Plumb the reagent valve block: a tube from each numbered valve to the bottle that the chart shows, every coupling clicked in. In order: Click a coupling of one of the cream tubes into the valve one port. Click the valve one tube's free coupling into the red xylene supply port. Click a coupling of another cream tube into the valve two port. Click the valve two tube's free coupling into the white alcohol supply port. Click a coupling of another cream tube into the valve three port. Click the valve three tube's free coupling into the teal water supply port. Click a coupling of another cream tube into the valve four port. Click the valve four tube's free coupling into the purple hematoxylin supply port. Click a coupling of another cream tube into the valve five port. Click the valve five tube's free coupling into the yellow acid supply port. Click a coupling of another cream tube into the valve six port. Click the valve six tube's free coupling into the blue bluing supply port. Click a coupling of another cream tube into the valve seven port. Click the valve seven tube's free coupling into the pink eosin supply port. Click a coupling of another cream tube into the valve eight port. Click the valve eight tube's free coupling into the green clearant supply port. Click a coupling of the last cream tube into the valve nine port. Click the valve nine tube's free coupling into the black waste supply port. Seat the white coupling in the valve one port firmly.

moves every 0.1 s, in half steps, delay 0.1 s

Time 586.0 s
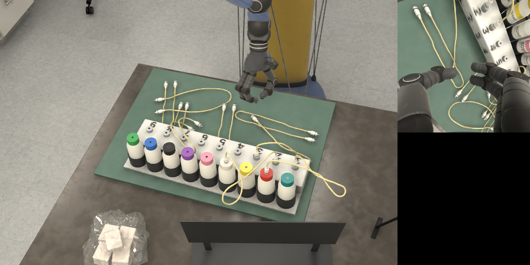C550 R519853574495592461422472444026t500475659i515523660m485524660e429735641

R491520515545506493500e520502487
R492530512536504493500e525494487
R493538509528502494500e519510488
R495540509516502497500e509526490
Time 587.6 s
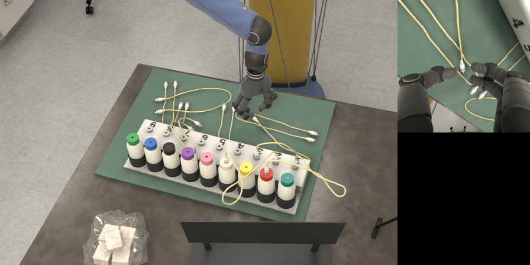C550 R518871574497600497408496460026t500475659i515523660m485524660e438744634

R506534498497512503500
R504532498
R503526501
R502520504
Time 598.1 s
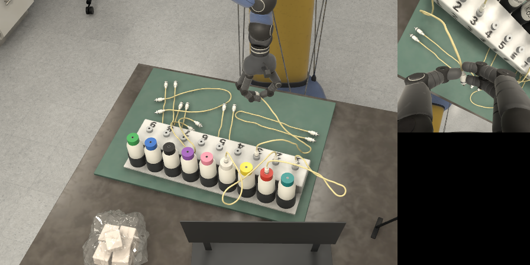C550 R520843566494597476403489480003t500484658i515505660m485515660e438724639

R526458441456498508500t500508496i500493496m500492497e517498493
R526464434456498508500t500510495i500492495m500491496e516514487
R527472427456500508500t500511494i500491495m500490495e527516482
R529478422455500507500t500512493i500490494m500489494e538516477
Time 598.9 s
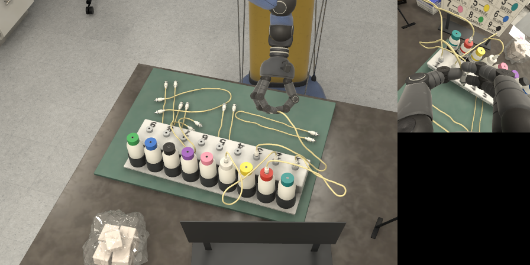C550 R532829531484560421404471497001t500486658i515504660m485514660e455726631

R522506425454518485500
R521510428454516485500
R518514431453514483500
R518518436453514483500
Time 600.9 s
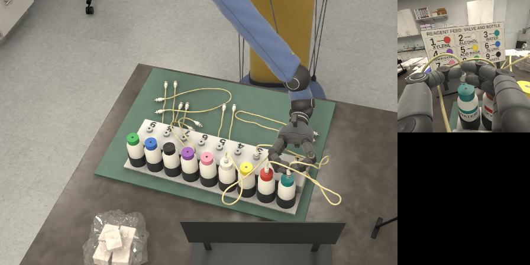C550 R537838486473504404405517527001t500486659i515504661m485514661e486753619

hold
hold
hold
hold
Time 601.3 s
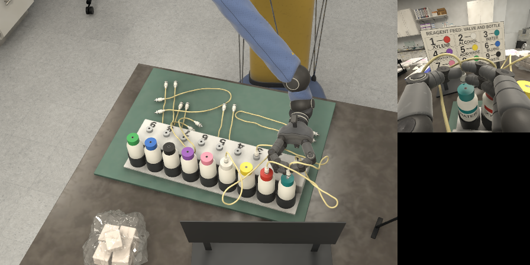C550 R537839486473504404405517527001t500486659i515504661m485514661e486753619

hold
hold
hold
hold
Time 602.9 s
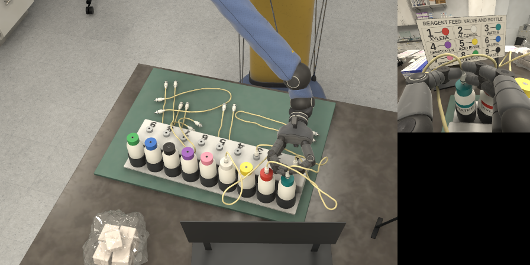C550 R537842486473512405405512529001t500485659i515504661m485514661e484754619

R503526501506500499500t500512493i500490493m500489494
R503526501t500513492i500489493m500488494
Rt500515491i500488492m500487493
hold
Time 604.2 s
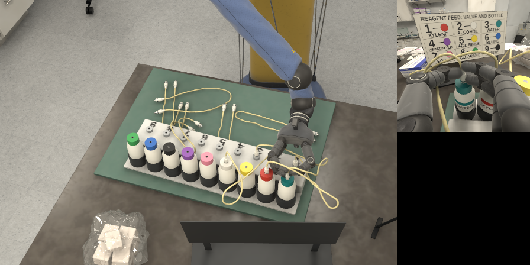C550 R537843486472516405405511530001t500486659i515504661m485514661e484755619

Rt500492501i500516499m500506499
Rt500491501i500516499m500508499
Rt500491501i500513500m500508500
Rt500496500i500505501m500508501
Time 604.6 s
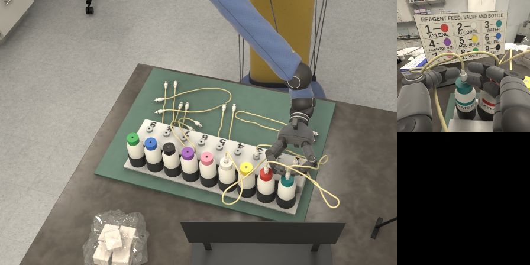C550 R537843486472515405405512530017t500479659i515519659m485517659e484755619

Rt500499500
Rt500501499m500507502
hold
hold
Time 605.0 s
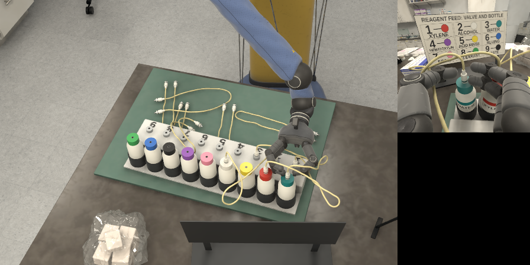C550 R537843486472515405405512530022t500477659i515522660m485520659e484755619

Rm500506502
Rm500506503
hold
Rt500498501i500502500m500508503
R502498519t500498500m500508502
R507496536m500509502
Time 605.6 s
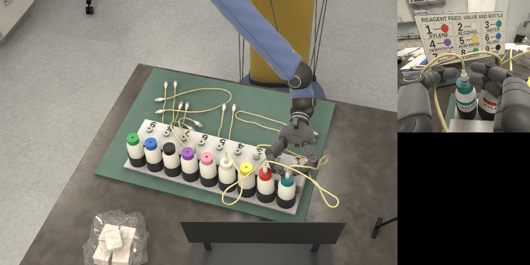C550 R537843486472515405405512530023t500476659i515523660m485522660e484755619

R511488554t500499500
R516482567500498500500m500501500
R519478573503490492500m500496499
R519476568509480481500m500494498
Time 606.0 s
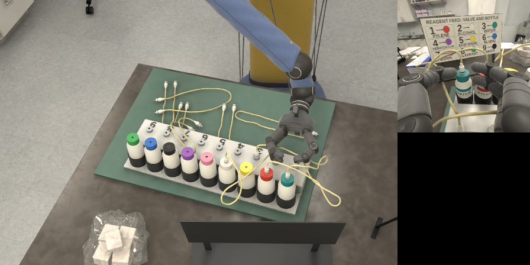C550 R540841499474516405405513528029t500475659i515524660m485529662e478754620

R511476556515472474500e430408529
R508480544520468470500e411420537
R506484534524466470500m500499500e388460542
R506484530528466470500e372500547
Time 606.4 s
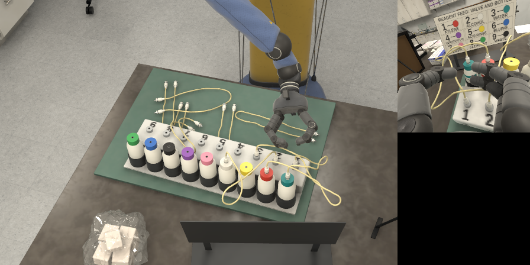C550 R542837511501533406406532510026t500475659i515524660m485524660e455737628

R507482532532470469500e378524546
R510480533537474469500
R515480535541480469500
R519480538545488472500
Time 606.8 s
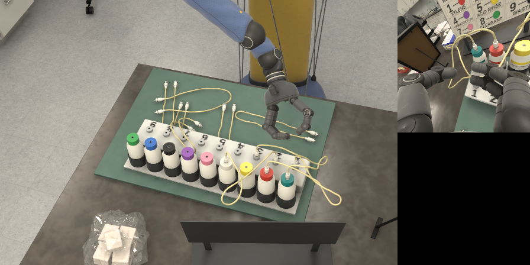C550 R544835517524550417413549504026t500475659i515524660m485524660e438739635

R521482543551502476500
R521484543555514481500e520470496
R525488543554524489500e550468480
R528490544551534497500e574470470
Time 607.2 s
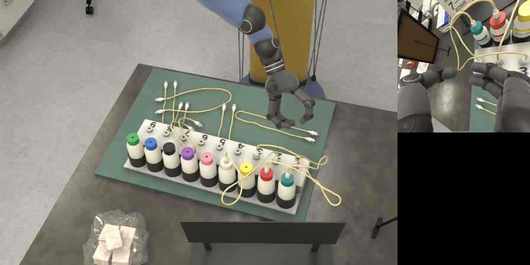C550 R548833526531572438423558529026t500475659i515524660m485524660e435734638

R529494542546542502500e591470465
R530494539542546506500
R528498538539550509500
R529502537539552509500e625474467
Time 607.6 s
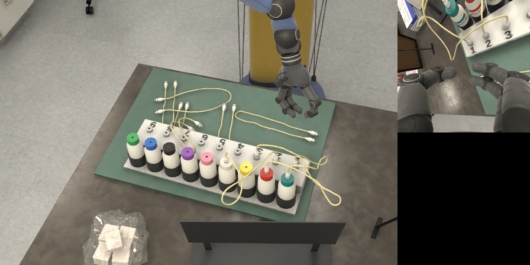C550 R553833536514589457439542567026t500475659i515524660m485523660e451728632

R528504534538554507500
R528506534537558506500e619500472
R529514537535564500500e609498479
R533522540531570495500e591500484
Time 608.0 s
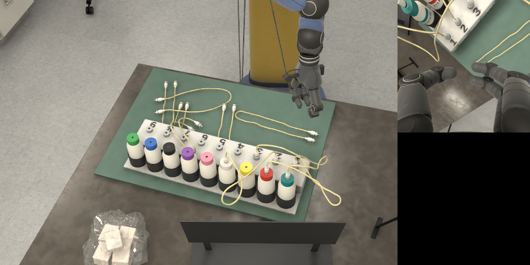C550 R558835543498598481473518595026t500475659i515524660m485523660e474724626

R536536543519576494500e556526484
R540550546508582494500e525556483
R537564540502584495500e512572482
R531572532498580496500e512578482
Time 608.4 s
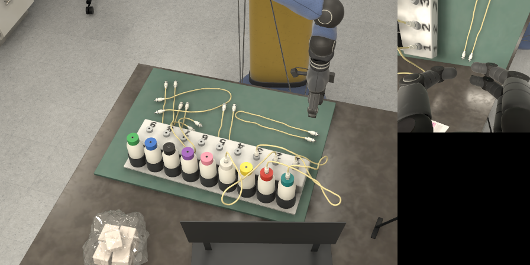C550 R566847554497600494540506591026t500475659i515524660m485523660e486732622

R527572521498566496500e520554487
R521568513499546498500e528522494
R514554507499526498500e520518496
R507542506499510498500e511522495
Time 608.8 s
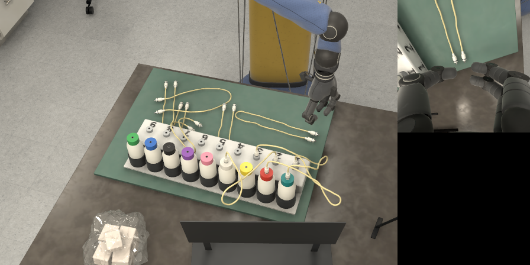C550 R571862557496600495571506570026t500475659i515524660m485523660e490740621

R501524502e505522496
hold
hold
hold
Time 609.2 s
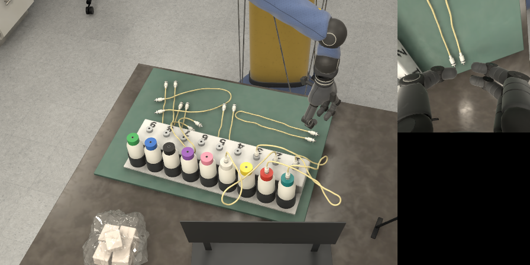C550 R571866557497600495572506569026t500475659i515524660m485523660e490742620

hold
hold
R490510507
R481522511
R477534512498500501500
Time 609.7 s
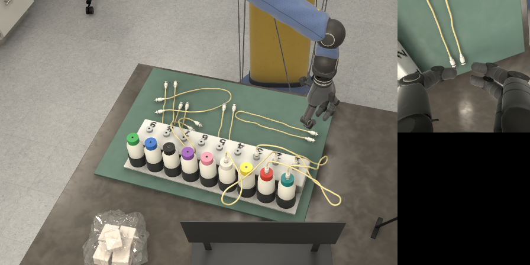C550 R569867557497600494572506569026t500475659i515524660m485523660e489742620

R481540512
R488540507
R495534504
R499530503
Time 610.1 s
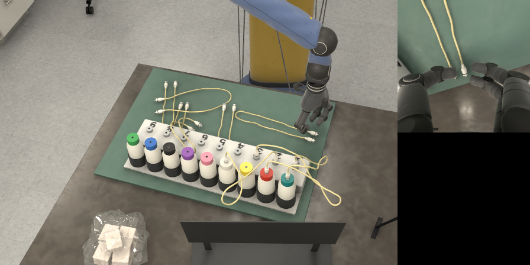C550 R565876559497600494572507569026t500475659i515524660m485523660e485747620

R501528502
R501522502
R502516504t500504500i500495500m500496500
R502514504t500505500m500495500e508508499
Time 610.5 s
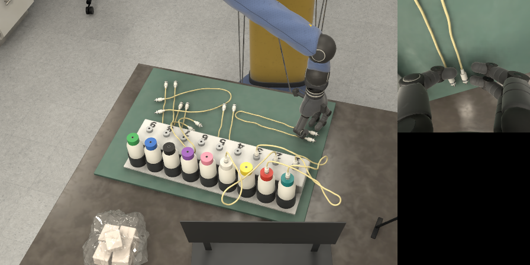C550 R565882559497600494572507569025t500476659i515523660m485523660e485752619

R503512503i500494500m500495500e508508499
R503506501t500503500i500495500m500495500
Rt500503500i500495500m500495500
R500506500t500503500m500495500
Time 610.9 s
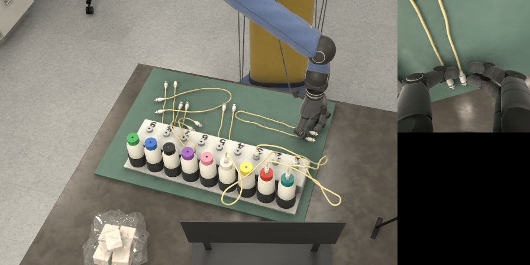C550 R565884559497600494572507569015t500480659i515519659m485517660e486752619

Rt500504500i500496501m500495500
Rt500499500i500496501m500495500
Ri500496501m500500501
R498504501i500496501m500501500
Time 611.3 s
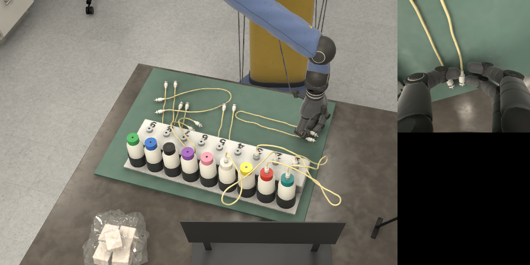C550 R565884559497600494572506569010t500481659i515515659m485513660e486752619

R498502501i500496501
Ri500496501
Ri500496501
Ri500496501
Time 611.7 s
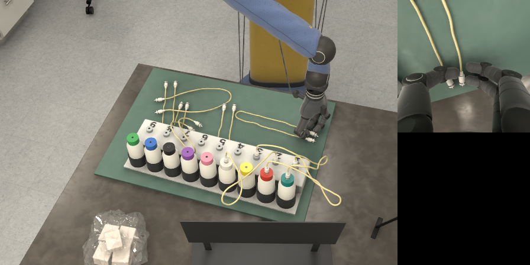C550 R565884559497600494572506569010t500480659i515513660m485514660e486752619

Ri500495501
hold
R500500500i500495500
R500492500i500495500
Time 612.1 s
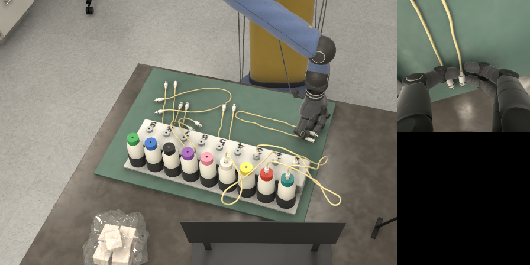C550 R565884559497600494572507569008t500480659i515508660m485514660e486752619

R501484502i500495500
R502474504t500502500i500501500m500499500
R502466504t500506498i500499499m500496499
R503458503t500505500i500498500m500497500
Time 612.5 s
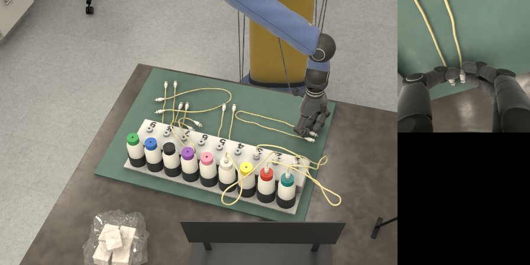C550 R565880559497600494572507569006t500481659i515506660m485514660e485750620

R503458501t500506500i500501500m500495500
R503474501t500505501m500496501
Rt500505500m500496500
Rt500500499i500501500m500499500
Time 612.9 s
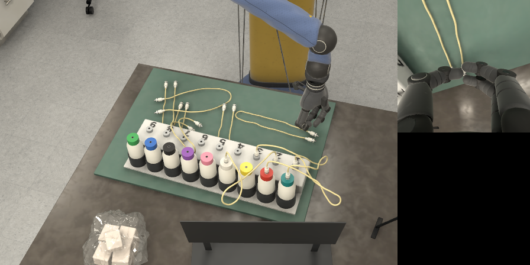C550 R565874559497600494572507569000t500489659i515506660m485508660e484746620

Rt500503498i500497499m500497498
R501496502t500504497i500496498m500496498
Rt500500499i500501499m500501499
Rt500490502i500512501m500511501
Rt500485502i500518501m500514501
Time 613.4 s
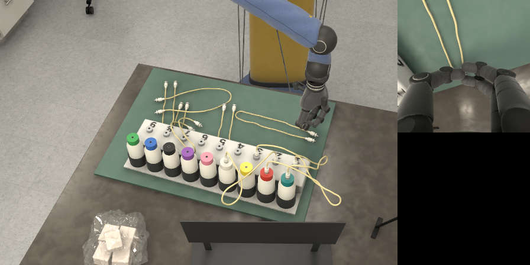C550 R565873559497600494572507569000t500491657i515505659m485506659e484746620

Rt500486502i500516501m500515501
Rt500492500
hold
Ri500501500
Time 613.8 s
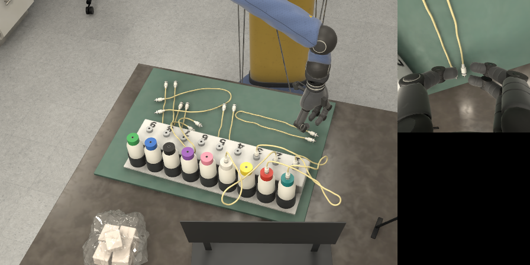C550 R565874559497600494572507569024t500476659i515522660m485522660e484746620

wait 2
R503496503
R508488499
R515480495
R521472493
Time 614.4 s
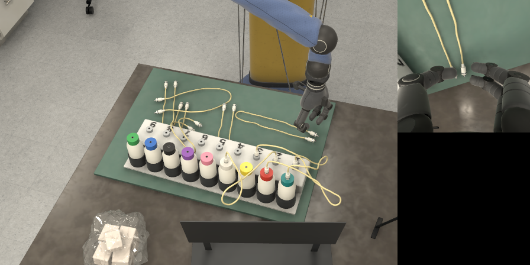C550 R566872558497600494572507569026t500475658i515523660m485524660e485745620

R522468490
R520470491
R515478495
R508488499
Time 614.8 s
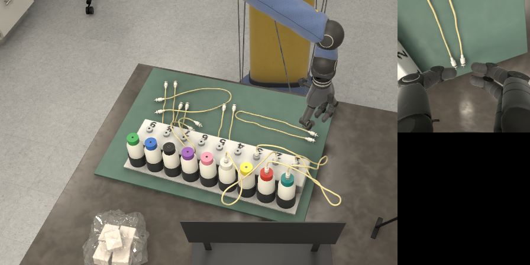C550 R569867556497600494572507569026t500475658i515523660m485524660e488743620

hold
hold
R492510508502506499500
R483522512506510498500e488520498
